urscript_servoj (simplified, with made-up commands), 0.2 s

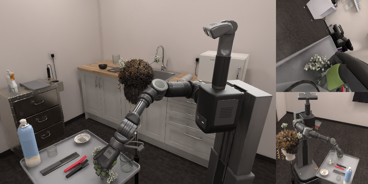R joints 100 -1 64 60 83 41 -159, 610 149 991, 21 -21 -96, 70 71 0, 6, tips 16 36 112, 19 66 113, 6 50 70, -12 46 63, -26 44 57. Torso joints 845. Camera 575 769 1601, -16 -92 -37, -99 17 0
servoj([1.7501, -0.0210, 1.1149, 1.0389, 1.4416, 0.7225, -2.7708])
rq_move(237)
set_thumb([0.016, 0.036, 0.112])
set_index([0.019, 0.066, 0.113])
set_middle([0.006, 0.050, 0.070])
set_ring([-0.012, 0.046, 0.063])
set_little([-0.026, 0.044, 0.057])
set_torso([0.845])

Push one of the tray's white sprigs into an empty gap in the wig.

servoj([1.7496, -0.0206, 1.1145, 1.0396, 1.4416, 0.7215, -2.7697])
rq_move(255)
set_thumb([0.017, 0.046, 0.110])
set_index([0.020, 0.058, 0.111])
set_middle([0.006, 0.050, 0.067])
set_ring([-0.012, 0.046, 0.061])
set_little([-0.026, 0.044, 0.056])
